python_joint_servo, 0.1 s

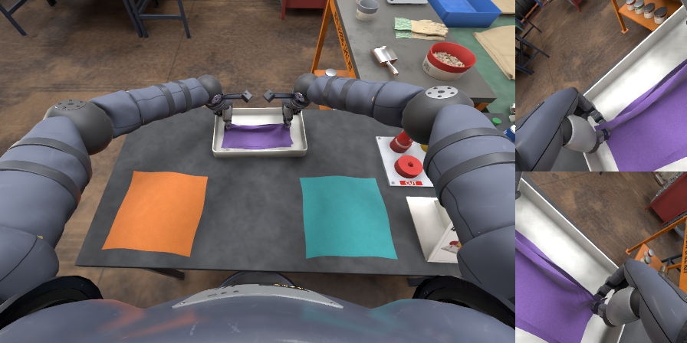R joints 76 16 -108 53 73 -42 42, 676 -106 883, -18 -1 -98, 97 15 -18, 0, tips 15 35 124, 17 50 125, 7 45 63, -10 43 56, -22 42 51. L joints 72 17 -98 55 64 -48 46, 670 105 883, -19 -1 -98, -98 9 19, 0, tips 16 -39 123, 16 -54 124, 7 -45 63, -10 -43 56, -22 -41 51. Torso joints 810. Base. Head 0 60. Camera 117 0 1504, 50 0 -87, 0 -100 0
right.servo_j([1.325, 0.273, -1.882, 0.926, 1.280, -0.742, 0.739])
right.gripper.move(0.000)
right.move_thumb(0.015, 0.035, 0.124)
right.move_index(0.017, 0.050, 0.125)
right.move_middle(0.007, 0.045, 0.063)
right.move_ring(-0.010, 0.043, 0.056)
right.move_little(-0.022, 0.042, 0.051)
left.servo_j([1.250, 0.301, -1.711, 0.965, 1.115, -0.840, 0.798])
left.gripper.move(0.000)
left.move_thumb(0.016, -0.039, 0.123)
left.move_index(0.016, -0.054, 0.124)
left.move_middle(0.007, -0.045, 0.063)
left.move_ring(-0.010, -0.043, 0.056)
left.move_little(-0.022, -0.041, 0.051)
torso.move(0.810)
base.move(0.000, 0.000, 0.000)
head.move(-0.001, 1.049)

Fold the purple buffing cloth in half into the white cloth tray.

right.servo_j([1.313, 0.250, -1.866, 0.868, 1.313, -0.746, 0.687])
right.move_thumb(0.019, 0.063, 0.112)
right.move_index(0.022, 0.024, 0.111)
left.servo_j([1.244, 0.281, -1.703, 0.918, 1.133, -0.834, 0.764])
left.move_thumb(0.019, -0.064, 0.112)
left.move_index(0.021, -0.030, 0.112)
left.move_middle(0.007, -0.044, 0.063)
left.move_ring(-0.011, -0.042, 0.056)
left.move_little(-0.021, -0.040, 0.052)
head.move(-0.001, 1.047)
